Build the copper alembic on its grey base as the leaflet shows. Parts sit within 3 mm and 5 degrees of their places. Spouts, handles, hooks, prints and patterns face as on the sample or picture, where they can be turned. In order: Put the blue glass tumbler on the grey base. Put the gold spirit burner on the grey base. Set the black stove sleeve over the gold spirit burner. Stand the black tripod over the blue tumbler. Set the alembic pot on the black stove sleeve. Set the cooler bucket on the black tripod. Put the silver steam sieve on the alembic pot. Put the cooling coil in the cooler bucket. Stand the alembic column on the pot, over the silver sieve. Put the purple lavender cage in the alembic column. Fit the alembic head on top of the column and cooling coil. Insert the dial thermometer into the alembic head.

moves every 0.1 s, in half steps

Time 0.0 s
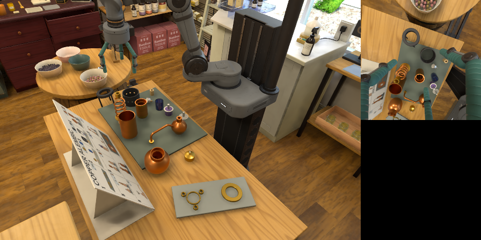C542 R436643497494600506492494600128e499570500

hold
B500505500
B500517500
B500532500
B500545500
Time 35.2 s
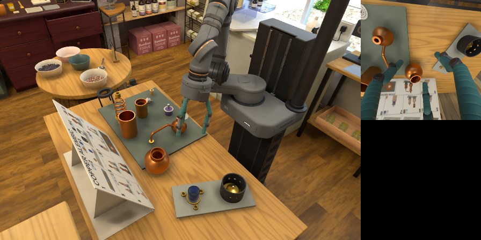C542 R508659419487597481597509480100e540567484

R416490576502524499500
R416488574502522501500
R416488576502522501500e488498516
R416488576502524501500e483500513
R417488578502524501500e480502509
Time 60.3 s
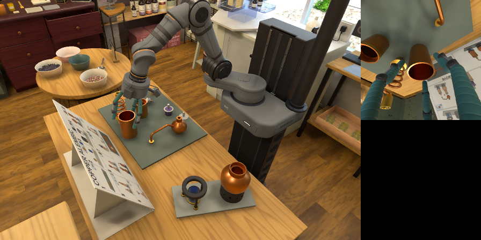C542 R447674446469595493566516426093e515574477

R500500500501500502460
R500500500501500502460
R501500498500500500460
R499500498500500500460
R500500500500500500460
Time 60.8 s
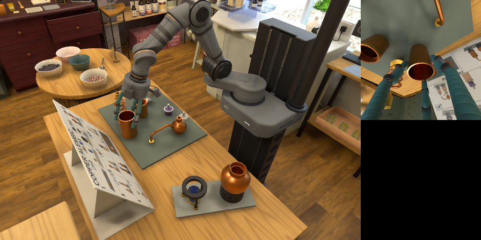C542 R447674446468595493566517426075e515574476

R500500500500500500460
R500500500500500500460
R500500500500500500460
hold
hold
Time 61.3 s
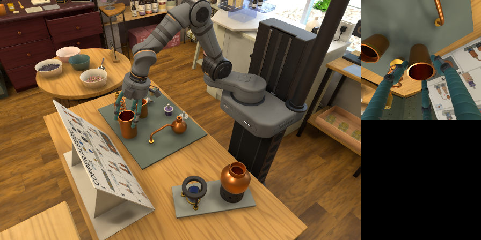C542 R447674446468595493566517427073e515574476

R500490500
R500474500
R501448496
R508424490500498500500
R519412477500494500500
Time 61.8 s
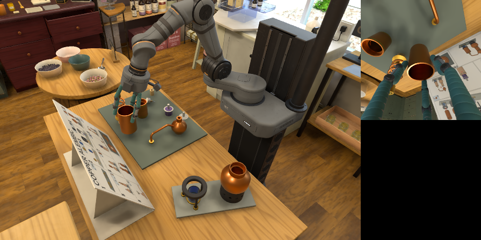C542 R448663445469595493566516427073e519572478

R533416460500488500500
R549436442499482498500
R562466428501478498500
R568486420501478498500
R571494417501476498500
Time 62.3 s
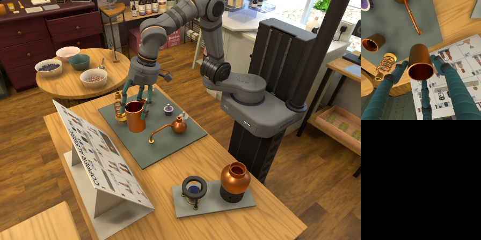C542 R461650429471595489577516438073e527569475

R573496417499474498500
R572496419499476498500
R572496419499476498500
R570496420500476500500
R570496420500476500500
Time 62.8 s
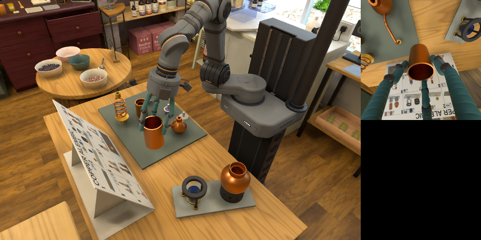C542 R480649407475595483589516458073e532568468

R571494417499476498500
R571494417498474499500e503506464
R570496420498474501500
R570496422498476501500
R570496420498476501500
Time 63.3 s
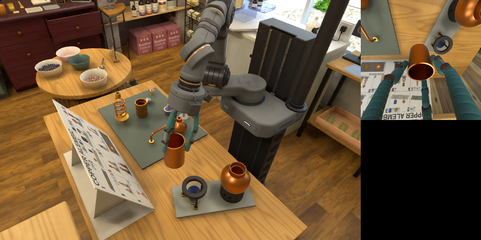C542 R499648385480595478597516479073e534569456

R568500420498476501500
R563506426496478501500
R551514443496482501500
R531520467498490501500
R512518484498496501500
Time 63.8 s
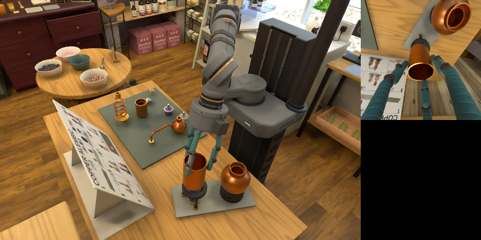C542 R514651368483595473599517496073e537571445

hold
hold
R501498502
hold
hold
hold
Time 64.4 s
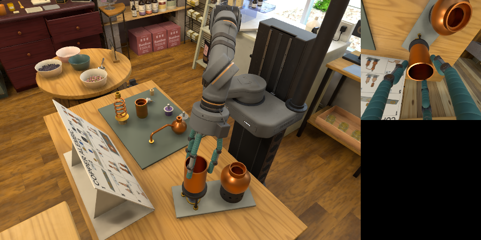C542 R514652367483595472599517496073e537571445

R501504502
R502508501
R502510501
R501510502
R501512502
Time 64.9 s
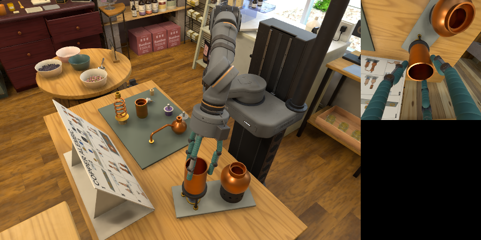C542 R515655367483595472599517496073e537572444

R500512500
R500506500
hold
hold
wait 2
R500502500500500500514
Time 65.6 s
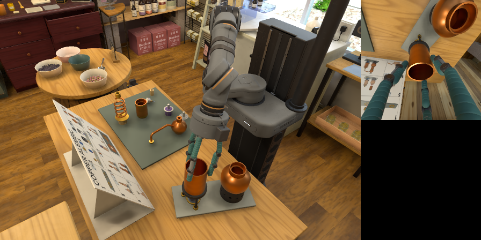C542 R515656367483595472599517496073e537572444

hold
R500502500
hold
hold
hold
R501492504
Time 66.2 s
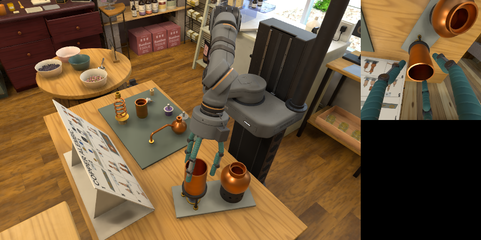C542 R515656367483595472599517496088e536572444

R504476507
R507456513
R511442518
R510448539502502499500
R504468569505504497500
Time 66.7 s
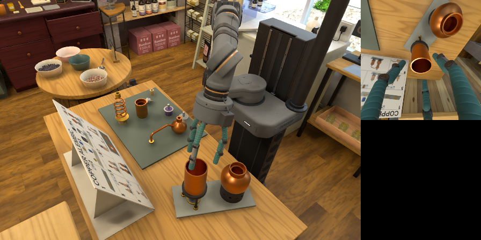C542 R517645372483595472599517496087e538569451

R496492594507506494500
R492514603506508492500
R490528604508510492500
R490532604508510492500
R490532604508510492500
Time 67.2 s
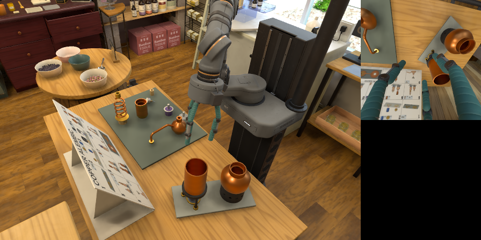C542 R515648399487597478599511489087e539567471

R488530604509510494500
R490530604511510493500
R491532601511510493500
R490532604509510494500
R488530604509510494500e510500555
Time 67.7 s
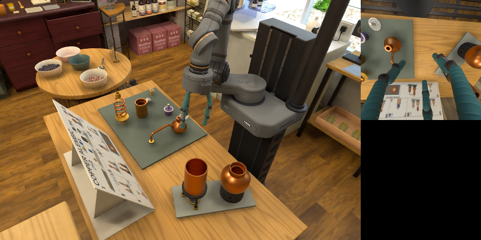C542 R513657427491599486598506481088e543567489

R488530604509510494500
R491532608509510494500
R489530602509512494500
R487530601511512493500
R488534602509510494500
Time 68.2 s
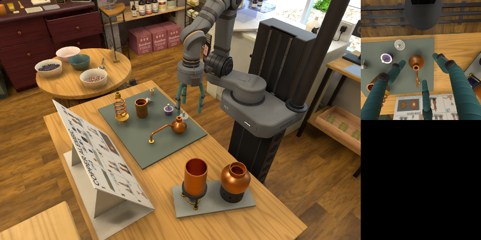C542 R510665455496600494596502472087e548567500

R489540600509510496500
R492550587510508497500
R492564566508506498500e479504497
R495564543506504498500e469508492
R497552521e472510489
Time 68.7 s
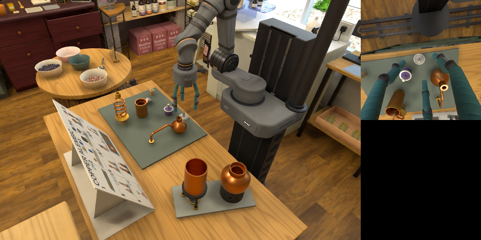C542 R508680476500600500594500466087e545568501

R499532504
hold
hold
hold
hold
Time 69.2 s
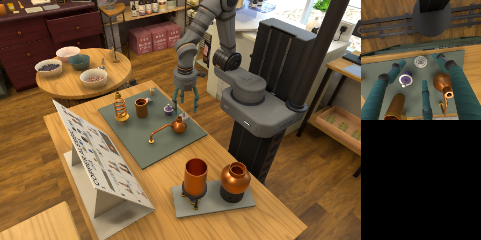C542 R508684477500600501594500466088e543569500

hold
R498516501500502500460
R498530501498502501460
R498530501498502501460
R500524500500500500460
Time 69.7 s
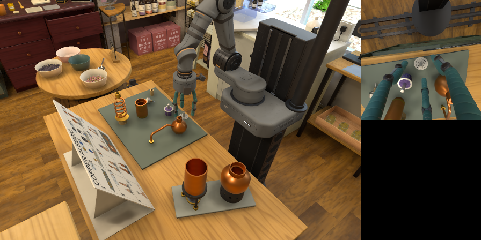C542 R507689477500600500593500464071e540570498

R500514500500500500460
R500504500500500500461
R500500500
hold
hold
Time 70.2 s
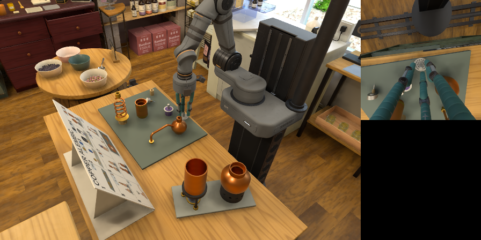C542 R507690477500600500593500464028e538570497

hold
hold
R500500500500500500472
hold
hold
hold
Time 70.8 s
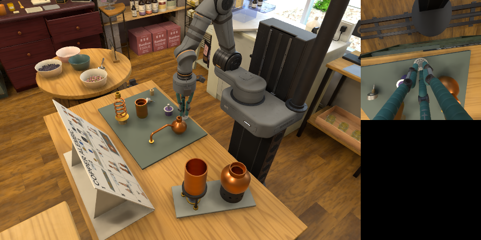C542 R507690477500600500593500465012e538570497

hold
hold
hold
hold
R500496500
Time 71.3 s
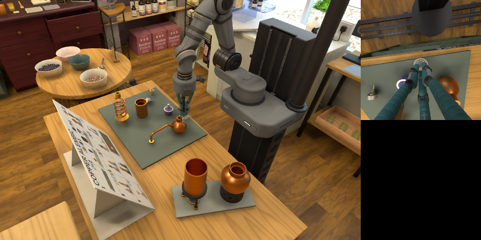C542 R507690477500600500593500464009e538570497

R500482500
R501464498
R502438493
R504418484500502500500
R514412467500506500500
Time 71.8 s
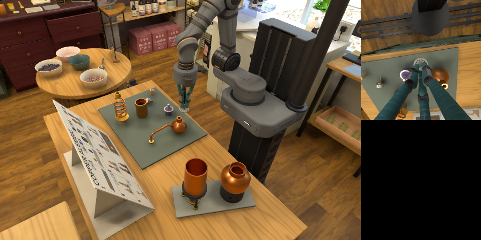C542 R508675474499600500593501463009e546568502

R524418448501510498500
R530440426501512498500
R536464410499514498500
R541476403499516498500
R541480403499516498500
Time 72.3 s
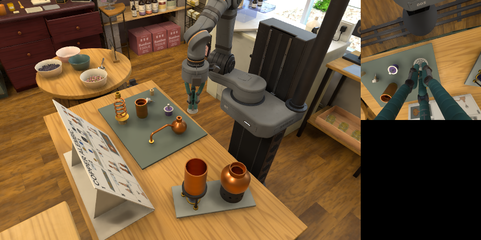C542 R517662453499600501588501452009e547567500

R541482403499516498500
R540482401498516499500
R541482403498516499500
R541482403498516501500e488510431
R541482403500516500500e493514425
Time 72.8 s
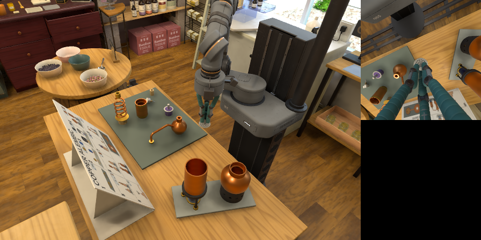C542 R528657426499600501579501439009e541568483

R541482404498516499500
R541482403498516499500
R539482403498516499500
R539482403498516501500
R539482403498516501500
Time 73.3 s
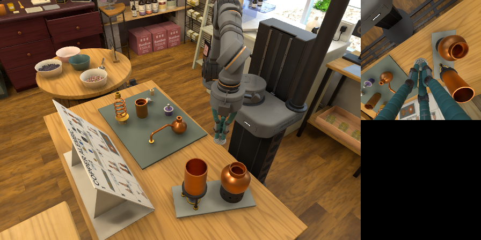C542 R538652400500600500569500427009e540572461

R541482403498516501500
R541484403500516500500
R536490408498514501500
R534498417498512501500
R523510444498508501500
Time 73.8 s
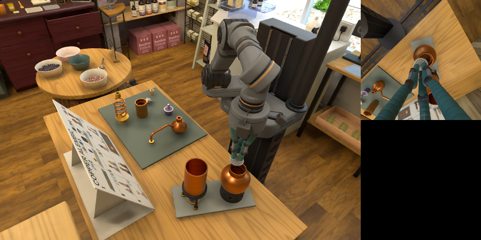C542 R548650375500600501559500419009e543578435

R513520470498506501500
R503514489
hold
R500500500
hold
hold
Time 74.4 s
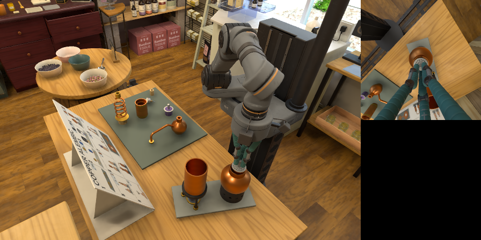C542 R549652373500600500557500418009e544579432

hold
R498506501
R498512501
R498516501
R500518500
R500518500
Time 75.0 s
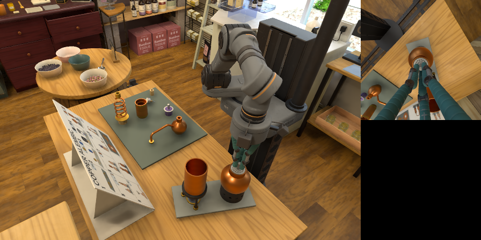C542 R549655373500600500557500418009e544580432

R500516500
R500510500498500501500
hold
hold
hold
hold
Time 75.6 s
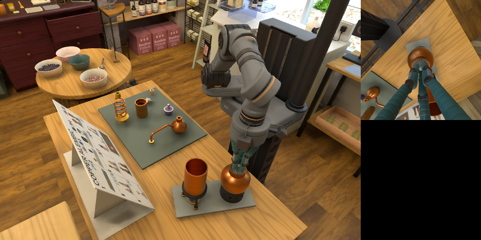C542 R549658373500600499557499418009e544581432

R500500500500500500513
hold
hold
hold
hold
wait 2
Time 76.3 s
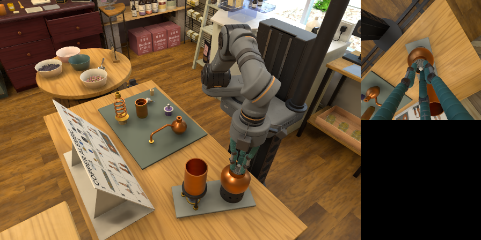C542 R549658373500600499557499418022e544581432

hold
R499490502
R499474502
R481462515500502500500
R452462539
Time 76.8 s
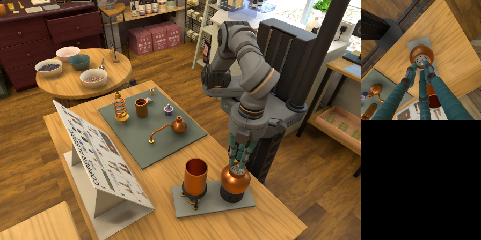C542 R546652375500600499556499417022e543579434

R429470560502504499500
R417480569502506499500
R413488570502506499500
R415492570501506502500e473492561
R415494570501506502500
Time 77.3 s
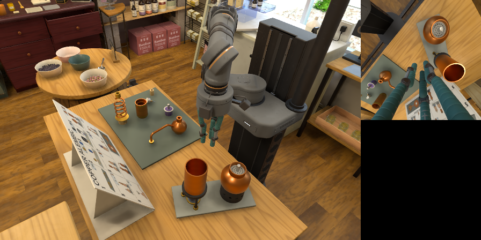C542 R524648394499600499552500415022e536574451

R413496572502506499500
R413498570502506499500
R412498568501506502500
R413496570501506502500
R413496572502506499500
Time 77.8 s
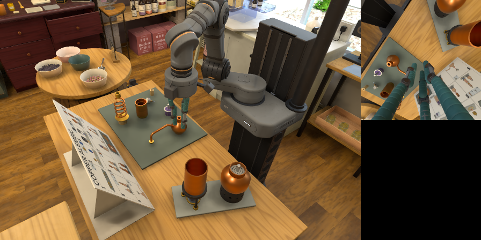C542 R500646414500600499547499412022e530572465

R413498570502506499500
R412498568501506502500
R415498570501506502500
R413498572501506502500
R411498571502506501500
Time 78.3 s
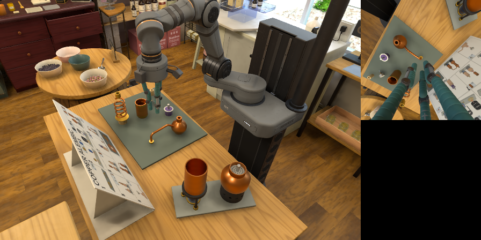C542 R477646434500600499542500409022e522573472

R413498570502506501500e455520516
R412498568501506502500
R413498572501506502500
R413500570500506500500
R412502568501506502500
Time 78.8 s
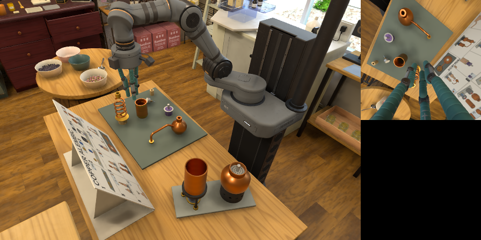C542 R453646453501600500537500407022e508579476

R414506568501506502500
R420510564501506502500
R435514552
R455520534502502501500
R478516518
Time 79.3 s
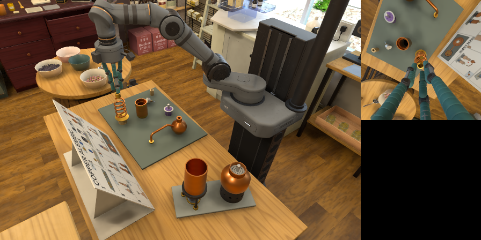C542 R437649467501600500534500406022e493587479

hold
hold
hold
R499500498
hold
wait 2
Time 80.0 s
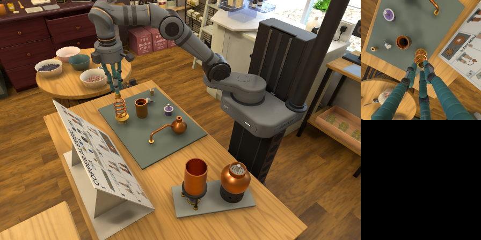C542 R436650467500600501534501406023e493588479

R500510500500500500518
R499522498
R500528500
R500530500
R500526500e505510511
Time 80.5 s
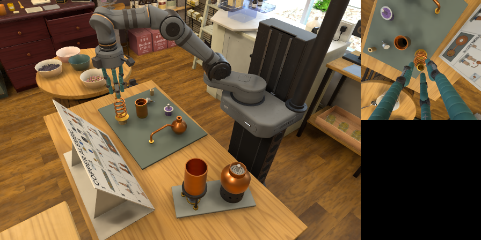C542 R436655467500600501534501406041e493588480

R500518500
R501508502
hold
hold
R500500500
hold
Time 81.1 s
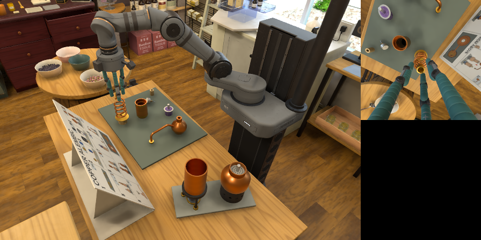C542 R436658467500600501534501406040e493589481

hold
R500500500500500500460
hold
hold
hold
hold
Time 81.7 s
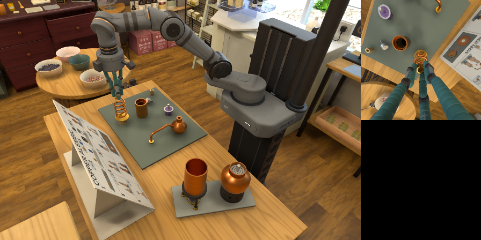C542 R436658467500600501534501406022e493589481

hold
hold
hold
hold
hold
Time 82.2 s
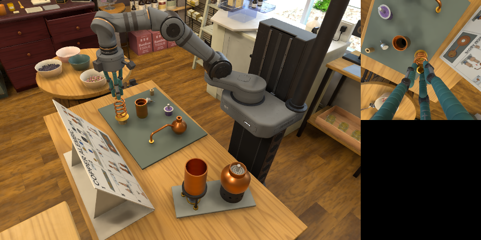C542 R436658467500600501534501406021e493589481

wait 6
R500496500
R500482500e501482502
R500464500e501462502
R500452500e500450500
R500448500e502450499
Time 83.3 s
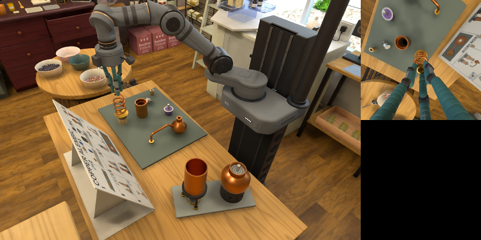C542 R436651467500600500534500406021e493583481

R500450500e502452499
R500458500e501458502
R500476500e500474500
R500492500
hold
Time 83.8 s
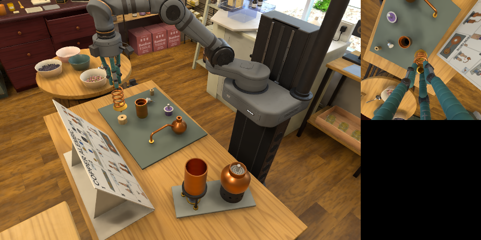C542 R436643467500600500534500406021e493574481

hold
hold
R512490489
R522480474
R537470453500494500500
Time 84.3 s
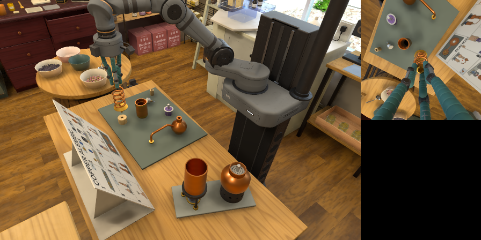C542 R438641464500600500534500406021e495573480

R552464437500488500500
R561462426500482500500
R565464423499478498500
R566466421499476498500
R564468421499474498500
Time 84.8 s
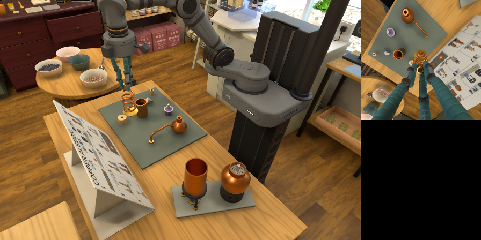C542 R454632445499600500549501413021e506565472

R566468419499472498500
R564468421500472500500e528492466
R564468421500472500500
R566468421498472499500
R566468419498472499500
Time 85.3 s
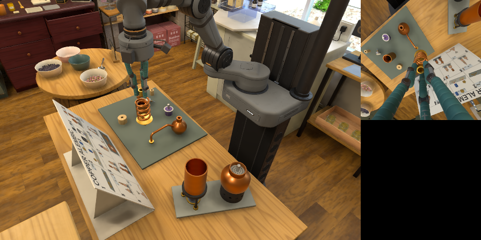C542 R471623423499600500570500429021e514562462

R564468419500474500500
R564468421500474500500
R564468421499472498500
R564468421499472498500
R564468419500472500500
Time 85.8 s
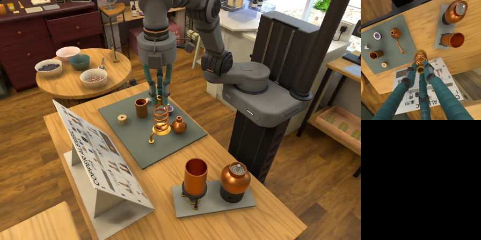C542 R488615401500600500586500449021e520561447

R564468419501472502500
R564470421500474500500
R564470421498474501500
R564470419498472501500
R564482419500472500500
